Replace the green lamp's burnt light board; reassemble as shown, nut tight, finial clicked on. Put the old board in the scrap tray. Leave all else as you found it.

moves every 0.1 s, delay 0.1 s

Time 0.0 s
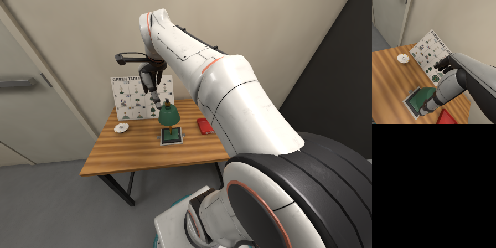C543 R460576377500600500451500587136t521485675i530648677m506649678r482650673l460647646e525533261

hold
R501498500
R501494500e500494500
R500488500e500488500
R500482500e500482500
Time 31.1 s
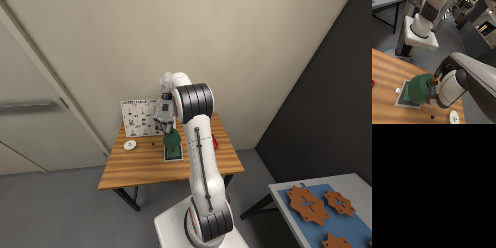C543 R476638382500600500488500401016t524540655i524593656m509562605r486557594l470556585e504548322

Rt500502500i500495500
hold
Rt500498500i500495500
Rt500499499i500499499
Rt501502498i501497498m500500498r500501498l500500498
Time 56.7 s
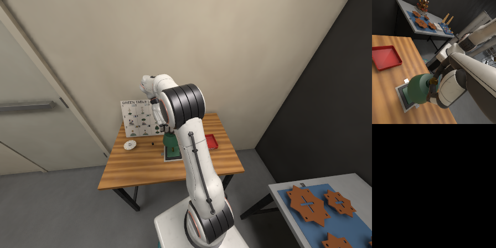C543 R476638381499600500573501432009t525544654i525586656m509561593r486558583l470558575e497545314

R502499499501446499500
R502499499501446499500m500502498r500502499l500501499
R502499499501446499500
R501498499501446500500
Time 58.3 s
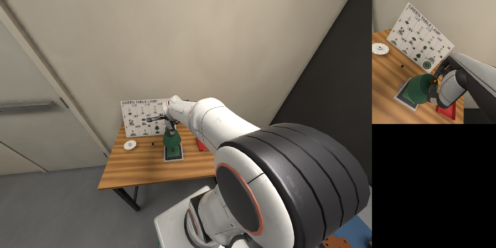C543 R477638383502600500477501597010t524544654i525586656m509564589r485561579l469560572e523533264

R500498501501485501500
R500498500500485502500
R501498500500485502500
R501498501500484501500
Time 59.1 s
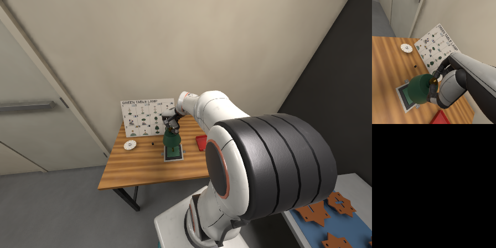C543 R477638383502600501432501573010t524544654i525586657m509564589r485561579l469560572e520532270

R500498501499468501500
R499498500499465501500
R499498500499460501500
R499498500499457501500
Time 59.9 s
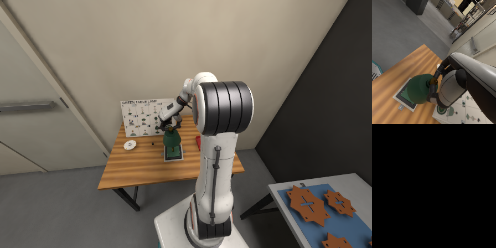C543 R476638383500600502406501466010t524544654i525586657m509564589r485561579l469560572e516537302

R500499499498476499500
hold
hold
hold
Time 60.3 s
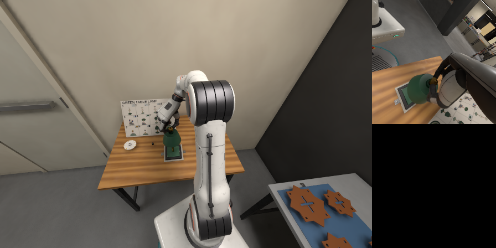C543 R475638383500600501425501434010t524544654i525586657m509564589r485561579l469560572e513541312

R501499499499500500500t500502500i501497499
Rt500499500i500501500
hold
Rt500498500i500501500
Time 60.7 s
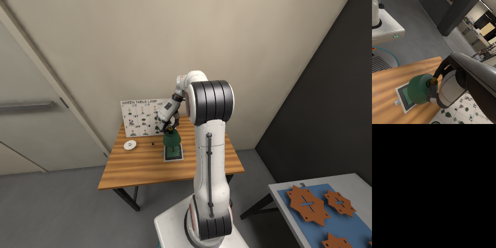C543 R475638383500600500424500434012t524543654i525587657m509564589r485561579l469560572e513541312

Rt500497500i500502500
Rt500496500i500503500
Rt500498500i499503499
Ri499503499m500499503r500499502l500499502
Rt500501500m500498509r500498506l501497504
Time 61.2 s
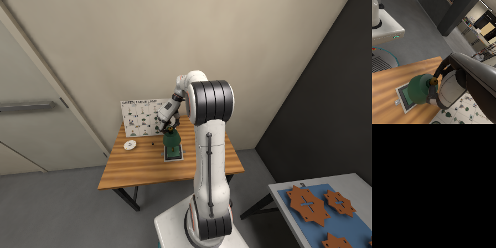C543 R475638383500600500424500435017t524539654i525591657m509564589r485561579l469560572e513541312

Ri500501500m500497511r501498505l501497508
R501498499500505500500t500499500i500502500m500498510r501498509l500499504
R501496499500511500500m500500507r501500506l500500502
R502495499500520500500m500501505r499500505l501500502
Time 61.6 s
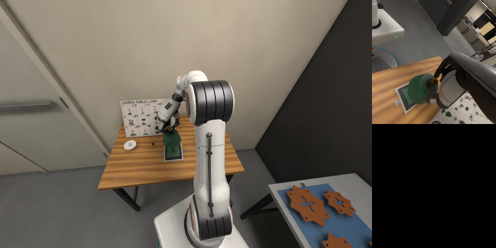C543 R476638383500600500423500437016t524540654i524593656m509561600r486558586l469557579e513541312

R502497500500528500500r499500503l501500503
R502498500501536500500
R502498499501543500500m500500501r500499502l500500502
R503497499501545501500r500499502l500500502
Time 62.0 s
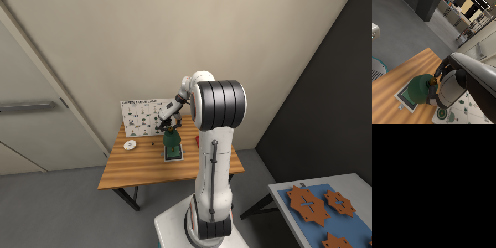C543 R476637383502600499404501472018t524538654i524594656m509562605r486558592l469557581e516537302

R503497499502543501500
R502498499502541500500l501499502
R501498498502537500500
R501499498502533500500
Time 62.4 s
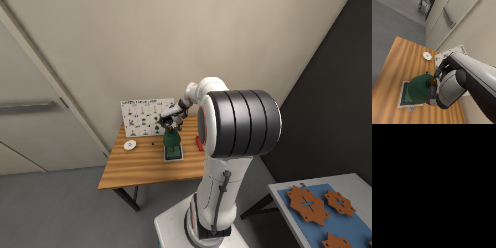C543 R476637383501600498407502537018t524538654i524594656m509562605r486557594l469557583e518533283

R501499498502529500500
R501499498502525500500
R501499498502522499500
R500499499501520499500
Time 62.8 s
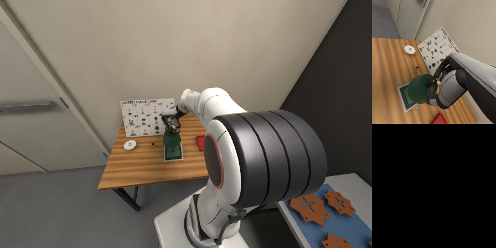C543 R477637383500600499433501574018t524538654i524594656m509562605r486557594l470556584e520532270

R500499499501518499500
R500499499501516499500
R500500499501515499500
R500499499500515500500
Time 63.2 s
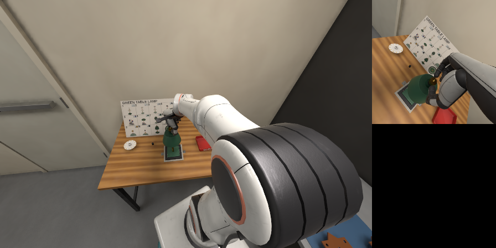C543 R477637383500600500456501590018t524538654i524594656m509562605r486557594l470556584e522533264

R500499499500514500500
R501500499500515499500
R500501499500516499500
R500500499500517499500
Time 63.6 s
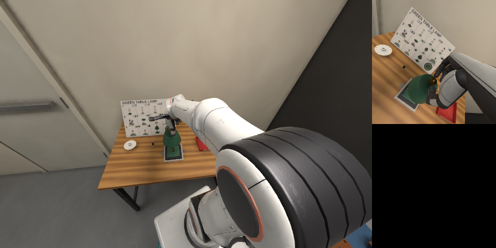C543 R477636382500600500478500598018t524538654i524594656m509562605r486557594l470556584e523533263

R500500499500519499500
R500500499500524499500
R500501499500528499500
R500501498499535498500
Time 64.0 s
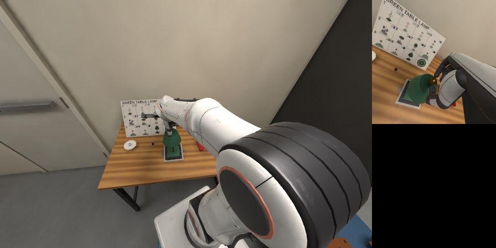C543 R477636382499600500508500600018t524538654i524594656m509562605r486557594l470556584e524533265

R500501498499542498500
R499501499499547498500
R499501499499551499500
R498502498498552499500
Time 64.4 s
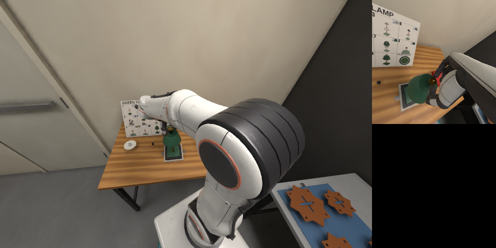C543 R477636382499600501564500576018t524538654i524594656m509562605r486557594l470556584e517532277

R498502498498552499500
R498502498498552499500
R499501499497553499500
R498502499497553500500
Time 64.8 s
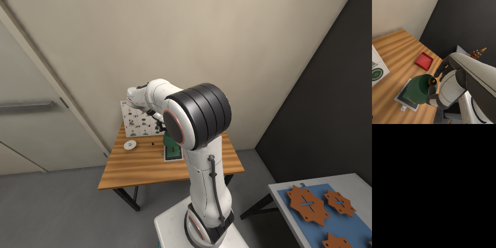C543 R477636381500600503600500508018t524538654i524594656m509562605r486557594l470556584e503536296

R498502500498552501500
R499501500498552501500
R499500500498553501500
R499500501499552501500
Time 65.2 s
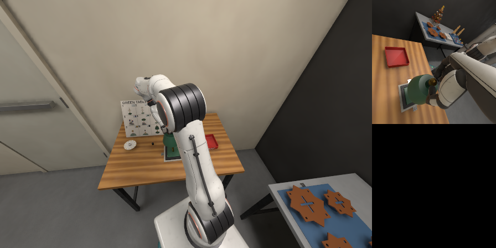C543 R476636381501600502575500433018t524538654i524594656m509562605r486557594l470556584e497545313

R500500501499552502500
R500499500499545503500
R500498500499537502500
R500498500500523502500
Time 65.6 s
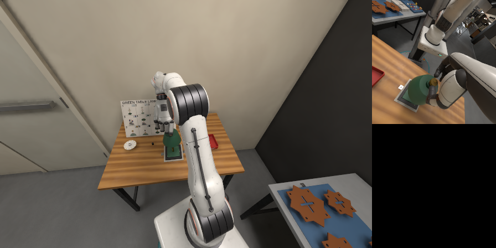C543 R476637382502600500509500400018t524538654i524594656m509562605r486557594l470556584e502548321

hold
hold
R500499500500500501500
hold
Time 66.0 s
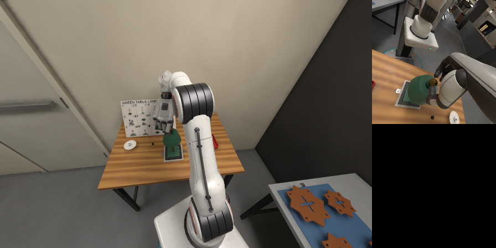C543 R476637382501600500489500401018t524538654i524594656m509562605r486557594l470556584e504547321

Rt500501500i500499500
Rt500505500i500495500
hold
Ri500495500
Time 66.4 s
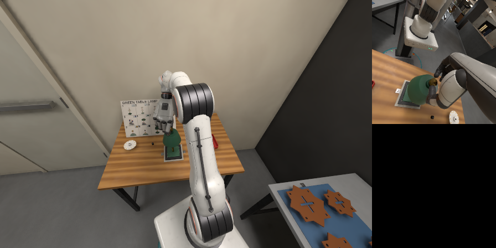C543 R476637382501600500488500401016t524540654i524593656m509562605r486557594l470556584e504547321

Rt500497500i501495500
Ri501495500
Ri501495500
Rt500502500i500499499
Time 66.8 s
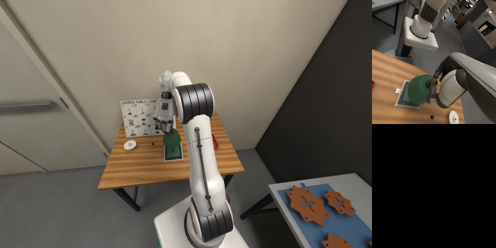C543 R475636382501600500488500401013t524540654i525587657m509562605r486557594l470556584e504547321

Rt500505499i500497498m500500498r500500498l500500499
Rt501508498i501495497m500499495r500500496l501500496
Ri501494497r500500496l501501496
R501499499t501506498i501493497m500500495r500500496l501501496
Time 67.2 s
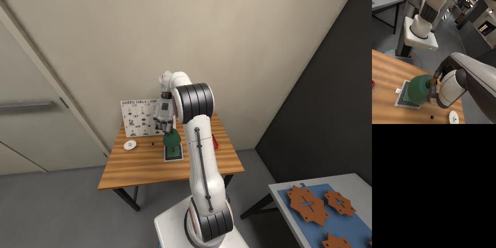C543 R475637382501600500488500401009t524543654i525586656m509561602r486557591l470556582e504547321

Rm500500495r500500496l501501497
R501499498500491501500r500501496l501501497
R501499498500477501500t500506499m500500496r500501496l500501497
R501500498501464500500m500500496r500501496l500501497
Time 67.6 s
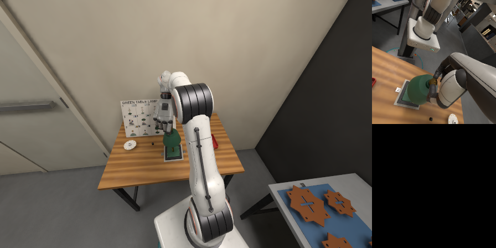C543 R476637382500600500499500400009t525543654i525585656m509561596r486557587l470557578e504547321

R502500497501454499500
R502500497500448499500m500501496r500501496l500501497
R502500498500447498500
R503500498500446498500
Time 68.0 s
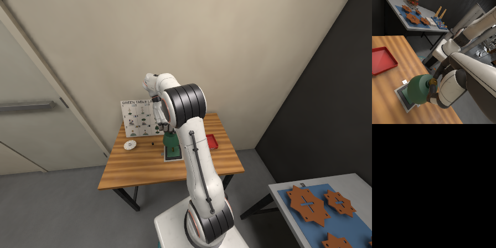C543 R476636381499600500563501423009t524543654i525585656m509562592r486558582l469559574e498546317

R503500498500446499500t501506498m500502498r499502498l500501499
R503500499501446499500
R503500499501446499500
R503499499501446499500i501494498r500502499
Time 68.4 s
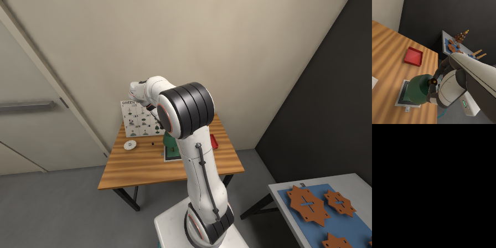C543 R477636382500600500600500494010t525543654i525585656m509564589r485560580l469560573e499539303

R502499500501446500500
R502499500501448501500
R502499500501450501500
R502499501502452501500
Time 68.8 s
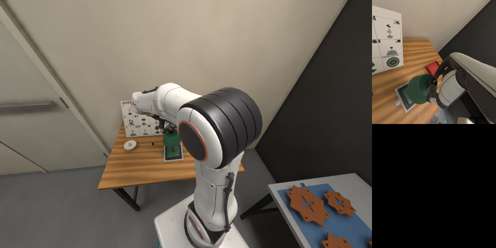C543 R477636383501600499574500568010t525543654i525585656m509564589r486561579l469560572e512533284

R501499501502452501500
R501499500502458501500
R501499500501465502500
R501499500501472502500
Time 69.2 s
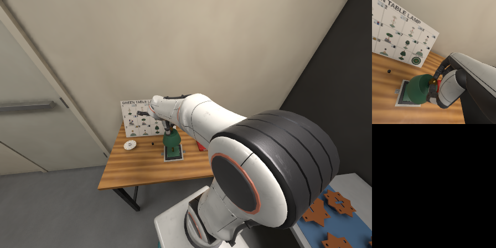C543 R477637383502600499515501599010t525543654i525585656m509564589r486561579l469560572e522532269

R501498500502477502500
R501499500501481502500
R501499500501483502500
R501498501501484501500t498506498
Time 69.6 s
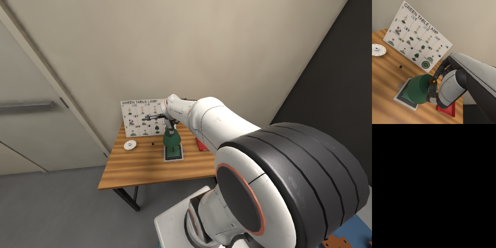C543 R477637383502600499481501598010t526543654i525585657m509564589r486561579l469560572e523533264

R501498501501485501500
R500499500500486502500
R501499500500485502500
R501499501500484501500
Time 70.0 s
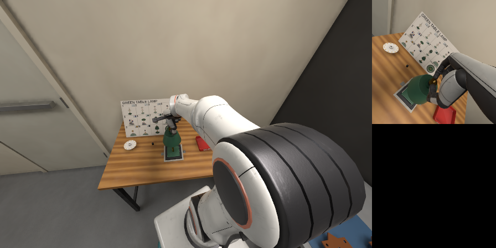C543 R477637383502600500459501591010t524544654i525586657m509564589r486561579l469560572e522533264

R500499500500483501500
R500499500500482501500
R500498501500480502500
R500498501500476502500
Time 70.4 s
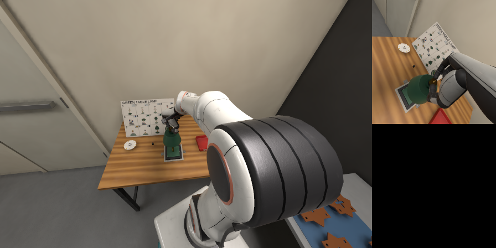C543 R477637383502600500436501576010t524544654i525586657m509564589r486561579l469560572e520532268

R500499501500473501500
R500499501500469501500
R500499501499466501500
R499499501499462501500
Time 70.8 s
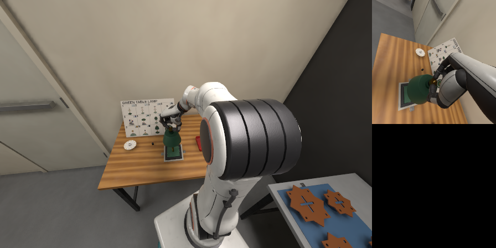C543 R476637383502600501409501542010t524544654i525586657m509564589r486561579l469560572e519532278

R499499500499458501500
R499499500498455501500
R499500499498454500500
R499501499498456500500
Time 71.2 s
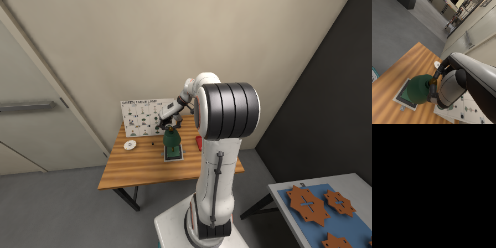C543 R476636383501600502403501478010t524544654i525586657m509564589r486561579l469560572e517535296

R499501499498462500500
R500501499497473499500
hold
R501499500498498500500
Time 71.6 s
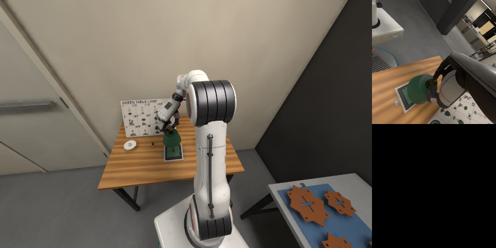C543 R475637382500600501424501435010t523544654i525586657m509564589r486561579l469560572e514540311

R501499500499500500500
hold
R501497500
R501492499
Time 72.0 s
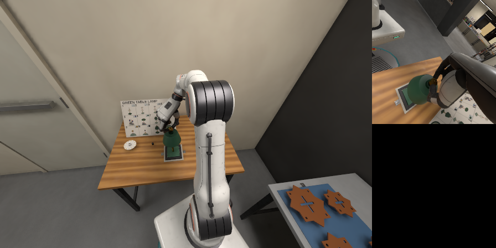C543 R475636383500600500425500434010t523544654i525586657m509564589r486561579l469560572e513541312

R501485499
R500477499
R494474498500502500500
R484476494500505500500
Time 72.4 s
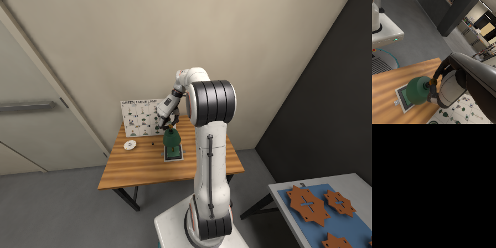C543 R475629382500600500424501435010t523544654i525586657m509564589r486561579l469560572e513540310

R471482490500509500500
R459489486500511500500t501506498
R452496483500511500500
R450502482500510501500
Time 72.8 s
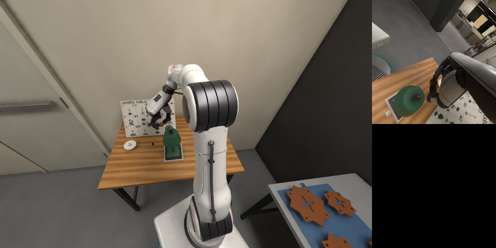C543 R461623378502600500416501446010t523544654i525586657m509564589r486561579l469560572e512538305

R449507483500509502500
R450512483500509502500
R452516483501509502500
R454520484501508502500
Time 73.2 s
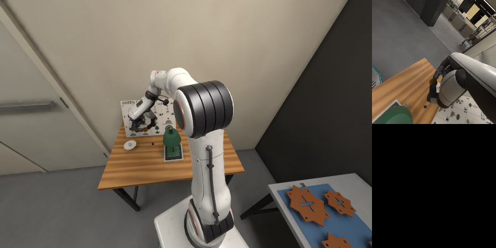C543 R439627371502600499409502458010t524544654i525586657m509564589r486561579l469560572e508537301

R456524485501508502500
R457529485501508502500
R461534486501507502500
R465537488502507502500
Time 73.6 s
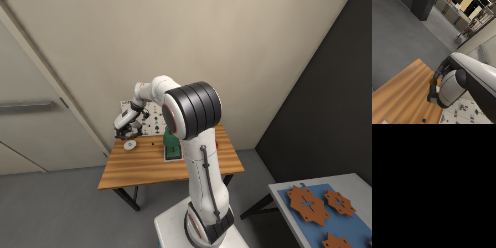C543 R420639365502600499405502468010t524544654i525586657m509564589r486561579l469560572e502538301

R469541489501507502500
R473544490501507502500
R477548491501507502500
R482549493502507502500
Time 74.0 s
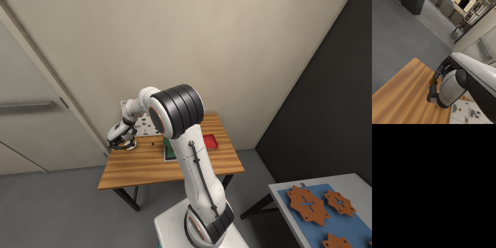C543 R406657360502600499402502478010t524544654i525586657m509564589r486561579l469560572e495541305

R486550495502506502500
R491552495501504502500
R495551497501503502500
R498548498
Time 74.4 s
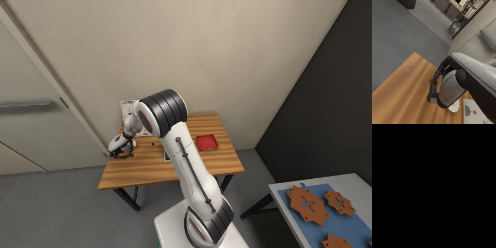C543 R400679358502600499401502485010t524544654i525586657m509564589r486561579l469560572e486548311

R500539499
R502528500
R502519500
R502513500
